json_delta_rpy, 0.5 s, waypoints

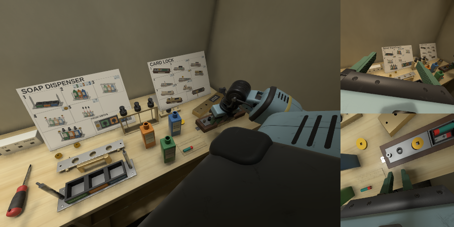R 352 -527 93, 26 -7 -96, -40 -91 -4, 22. L 474 284 421, 76 -65 -7, -65 -75 -14, 110. Base. Head -43 42. Camera 166 -56 560, 55 -50 -67, -68 -74 0

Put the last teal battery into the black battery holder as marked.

{"right": {"position": {"x": 7.4, "y": 93.3, "z": -8.4}, "rotation": {"roll": 11.5, "pitch": 1.5, "yaw": -43.1}}, "left": {"position": {"x": 0.0, "y": 0.0, "z": 0.2}}, "head": {"pan": 0.1, "tilt": 0.0}}
